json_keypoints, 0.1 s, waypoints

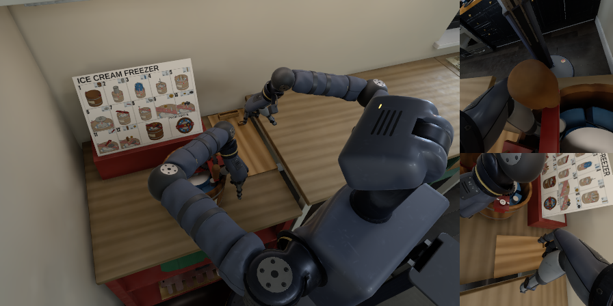R 527 -197 283, -13 -27 -95, 77 57 -27, 68, tips 15 -10 124, 15 102 125, 6 44 74, -10 40 66, -21 39 60. L 439 8 146, 14 17 -98, 97 20 17, 66, tips 14 7 124, 15 -104 124, 6 -44 74, -9 -40 66, -21 -39 60. Base. Camera 24 408 1063, 45 -43 -78, -63 -78 6
{"right": {"points": [542.6, -164.8, 397.5, 492.7, -222.5, 294.9, 560.9, -172.1, 271.2], "thumb": [15.2, -10.2, 123.6], "index": [15.0, 102.0, 124.9], "middle": [6.3, 43.7, 74.2], "ring": [-9.9, 40.5, 66.0], "little": [-21.1, 38.9, 59.9]}, "left": {"points": [422.6, -13.0, 263.1, 480.4, 16.2, 153.4, 397.9, -0.5, 138.8], "thumb": [13.7, 6.6, 123.7], "index": [15.4, -104.0, 124.3], "middle": [6.0, -43.8, 74.3], "ring": [-9.5, -40.2, 66.5], "little": [-21.0, -38.8, 60.0]}, "base": [0.0, 0.0, 0.000]}

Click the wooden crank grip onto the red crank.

{"right": {"points": [543.2, -164.5, 396.6, 493.4, -222.3, 294.1, 561.6, -171.8, 270.3], "thumb": [14.5, -9.6, 123.9], "index": [14.8, 103.0, 124.5], "middle": [6.2, 44.6, 75.1], "ring": [-9.9, 40.5, 65.3], "little": [-20.9, 38.8, 59.9]}, "left": {"points": [419.4, -16.9, 280.4, 478.6, 13.5, 171.3, 393.6, -4.3, 155.9], "thumb": [14.9, 9.0, 123.7], "index": [15.1, -103.5, 125.0], "middle": [6.3, -43.4, 74.8], "ring": [-9.5, -40.2, 66.4], "little": [-20.8, -38.8, 59.9]}, "base": [0.0, 0.0, -0.001]}
